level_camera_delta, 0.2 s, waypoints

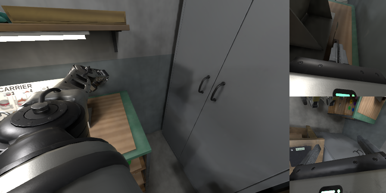R 309 82 -163, -26 85 46, -66 -50 55, 110. L -452 372 558, -80 51 -33, -36 4 93, 4. Base. Head 49 35. Camera 1350, 0 58 81, 100 0 0

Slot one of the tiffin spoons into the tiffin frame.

L500481501500500500496 B500500500 E500500
